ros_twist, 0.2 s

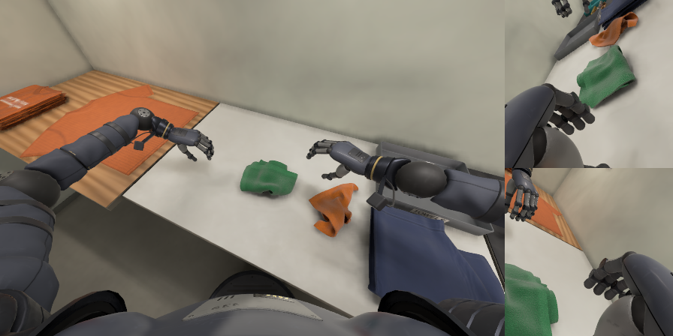R 449 -201 172, 37 32 -87, 67 56 49, 60, tips 15 9 124, 21 84 125, 4 84 125, -12 85 122, -27 87 109. L 558 195 87, -2 -30 -95, 7 95 -30, 50, tips 15 -14 125, 21 -79 126, 4 -80 126, -12 -80 122, -28 -82 110. Base. Head 0 52. Camera 126 0 568, 62 0 -78, 0 -100 0

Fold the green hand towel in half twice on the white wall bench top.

right_twist: {linear: {x: 0.000, y: 0.000, z: 0.000}, angular: {x: 0.00, y: 0.00, z: 0.00}}
right_gripper: {position: 0.060}
right_thumb: {thumb_x: 0.000, thumb_y: 0.000, thumb_z: 0.000}
right_index: {index_x: 0.000, index_y: 0.000, index_z: 0.000}
right_middle: {middle_x: 0.000, middle_y: 0.000, middle_z: 0.000}
right_ring: {ring_x: 0.000, ring_y: 0.000, ring_z: 0.000}
right_little: {little_x: 0.000, little_y: 0.000, little_z: 0.000}
left_twist: {linear: {x: 0.004, y: -0.119, z: -0.015}, angular: {x: 0.11, y: 0.00, z: -0.14}}
left_gripper: {position: 0.048}
left_thumb: {thumb_x: 0.000, thumb_y: 0.000, thumb_z: 0.000}
left_index: {index_x: 0.000, index_y: 0.000, index_z: 0.000}
left_middle: {middle_x: 0.000, middle_y: 0.000, middle_z: 0.000}
left_ring: {ring_x: 0.000, ring_y: 0.000, ring_z: 0.000}
left_little: {little_x: 0.000, little_y: 0.000, little_z: 0.000}
cmd_vel: {linear: {x: 0.000, y: 0.000}, angular: {z: 0.00}}
head: {pan: 0.00, tilt: 0.00}
